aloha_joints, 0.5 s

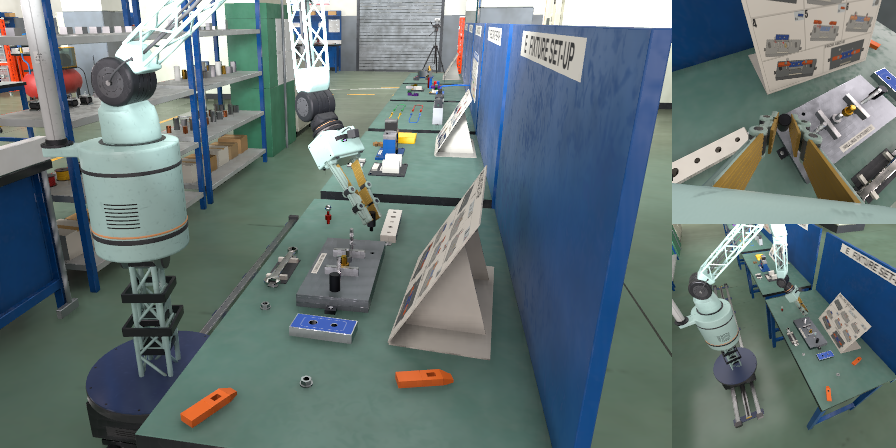R joints 105 47 128 -144 35 -3, -275 -714 110, -46 -43 -78, -66 75 -2, 23. Torso joints 220. Base. Camera -1640 -615 586, 94 -1 -35, -1 -100 0
[1.827, 0.820, 2.239, -2.510, 0.610, -0.049, 0.13, 0.220, 0.000, 0.000, 0.000]

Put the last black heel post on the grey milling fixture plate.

[1.852, 0.849, 2.294, -2.521, 0.669, 0.005, 0.11, 0.220, 0.000, 0.000, 0.000]
